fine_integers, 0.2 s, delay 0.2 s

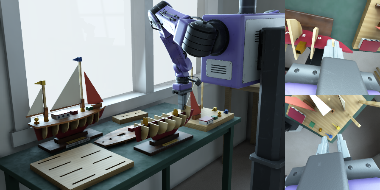R 523 -368 281, 0 0 -100, 81 -58 0, 24. L 423 -66 145, 0 -1 -100, 5 -100 1, 5. Base. Camera -640 1109 598, 74 -63 -24, -66 -75 -2
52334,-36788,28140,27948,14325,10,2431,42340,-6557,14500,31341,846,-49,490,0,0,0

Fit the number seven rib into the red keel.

52367,-36749,28141,27957,14322,15,2431,42264,-6619,11503,31436,716,-40,0,-13,-1,3
